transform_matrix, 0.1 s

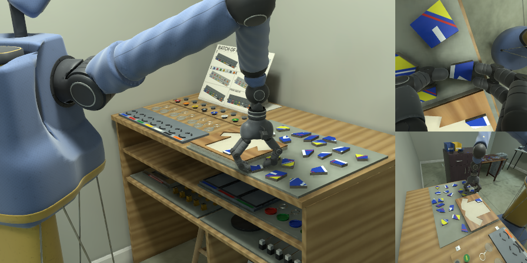R 368 -640 878, -2 3 -100, -55 84 4, 47, tips 0 -36 159, 15 34 160, -15 34 160. Base. Camera -1140 -1144 1579, 85 40 -33, 41 -91 -7
matrix: -0.836 -0.549 -0.020 0.368 -0.549 0.835 0.034 -0.640 -0.002 0.040 -0.999 0.878; gripper: 0.047; thumb: 0.000 -0.036 0.159; index: 0.015 0.034 0.160; middle: -0.015 0.034 0.160
base: 0.000 0.000 0.000

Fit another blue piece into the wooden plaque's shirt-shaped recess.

matrix: -0.836 -0.549 -0.020 0.369 -0.549 0.835 0.033 -0.640 -0.002 0.039 -0.999 0.878; gripper: 0.046; thumb: 0.000 -0.034 0.158; index: 0.015 0.032 0.160; middle: -0.015 0.032 0.160
